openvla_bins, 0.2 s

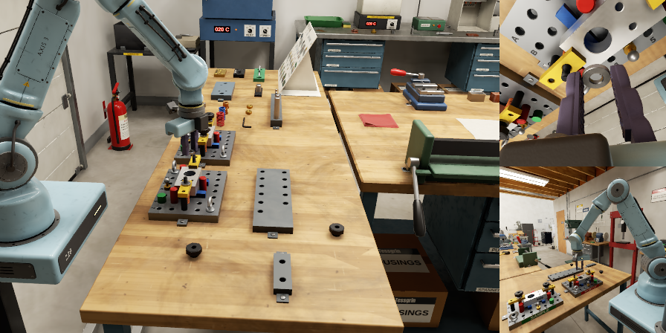R -149 -52 1150, -2 90 45, -57 36 -74, 23. Base. Camera 600, 2 -89 -45

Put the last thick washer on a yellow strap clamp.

130 125 152 128 125 127 65 128 128 128
